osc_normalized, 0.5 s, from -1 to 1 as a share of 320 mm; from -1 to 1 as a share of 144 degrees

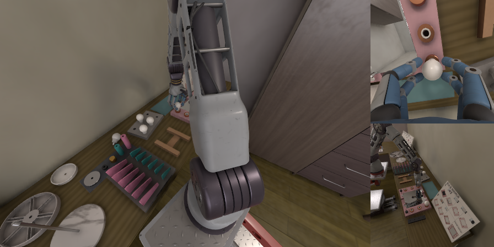R 781 -290 84, 0 0 -100, -3 100 0, 37, tips 19 -27 146, 18 27 146, -18 27 146, -18 -27 146. Base. Camera 296 132 571, 49 -50 -72, -71 -70 0

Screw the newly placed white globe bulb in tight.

[0.000, 0.000, 0.000, 0.001, 0.000, 0.297, 0.40, 0.000, 0.000, 0.000, 0.000, 0.000, 0.000, 0.000, 0.000, 0.000, 0.000, 0.000, 0.000, 0.000, 0.000, 0.000]
